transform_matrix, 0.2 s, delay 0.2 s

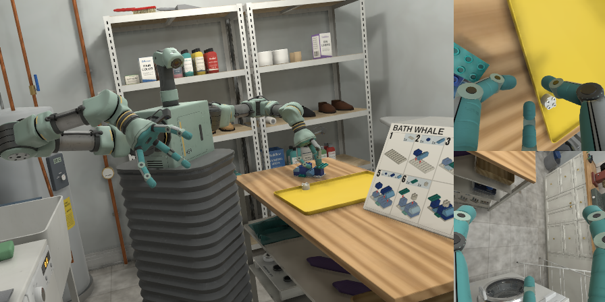R 339 -431 306, 78 1 -63, 29 -90 34, 142, tips 0 -82 147, 71 41 147, -71 41 147. L 430 374 86, 40 -22 -89, 78 -43 46, 38, tips 0 27 146, 24 -14 146, -23 -14 146. Base. Camera 943 -1197 501, -50 85 -19, 87 48 -13
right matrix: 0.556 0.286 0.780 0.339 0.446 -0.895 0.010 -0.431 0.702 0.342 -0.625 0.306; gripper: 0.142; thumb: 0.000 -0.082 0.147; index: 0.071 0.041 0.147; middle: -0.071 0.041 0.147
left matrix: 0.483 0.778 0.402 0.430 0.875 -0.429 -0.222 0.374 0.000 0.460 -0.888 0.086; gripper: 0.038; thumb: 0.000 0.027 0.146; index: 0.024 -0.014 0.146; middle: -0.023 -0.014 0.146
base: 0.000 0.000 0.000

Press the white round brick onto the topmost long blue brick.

right matrix: 0.555 0.285 0.782 0.339 0.445 -0.895 0.011 -0.431 0.703 0.342 -0.624 0.306
left matrix: 0.741 0.607 0.286 0.422 0.671 -0.668 -0.321 0.284 -0.004 0.430 -0.903 0.074; gripper: 0.040; thumb: 0.000 0.028 0.147; index: 0.024 -0.014 0.147; middle: -0.024 -0.014 0.147
